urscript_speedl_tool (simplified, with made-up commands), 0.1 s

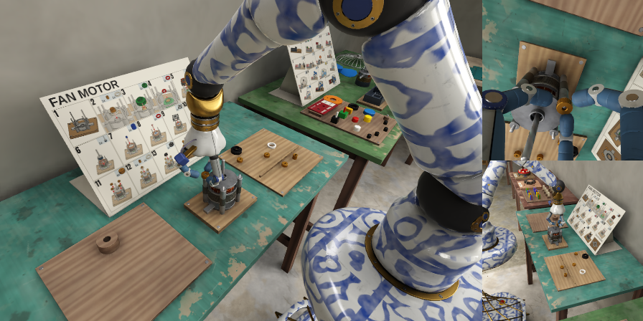R -54 445 493, 0 100 0, -58 0 82, 26, tips 0 -22 133, 18 10 132, -15 14 132. Base. Camera 542, 5 62 79, 100 -8 0

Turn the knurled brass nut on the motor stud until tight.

speedl(in_tool([0.073, -0.059, -0.006, 0.00, 0.00, 0.00]), a=5)
rq_move(200)
set_thumb([0.000, 0.000, 0.000])
set_index([0.000, 0.000, 0.000])
set_middle([-0.011, -0.010, 0.006])
set_base([0.000, 0.000, 0.00])
